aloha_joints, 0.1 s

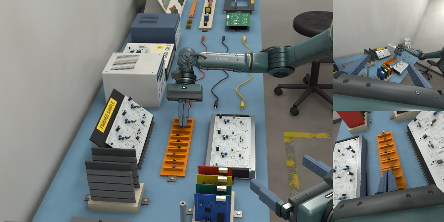R joints 41 34 -24 66 -95 89 -78, 546 -239 46, 5 69 -72, 100 -8 0, 2. L joints -3 33 52 124 -61 87 -37, 335 329 320, 55 -83 -7, -83 -55 0, 110. Torso joints 382. Base. Camera 467 989 881, 9 -84 -54, -100 -7 -5
[-0.060, 0.583, 0.913, 2.159, -1.066, 1.524, -0.646, 1.00, 0.714, 0.595, -0.426, 1.152, -1.662, 1.552, -1.363, 0.02, 0.382, 0.000, 0.000, 0.000]

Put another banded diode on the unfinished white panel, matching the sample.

[-0.061, 0.582, 0.914, 2.159, -1.066, 1.525, -0.647, 1.00, 0.674, 0.622, -0.407, 1.319, -1.650, 1.563, -1.238, 0.00, 0.382, 0.000, 0.000, 0.000]
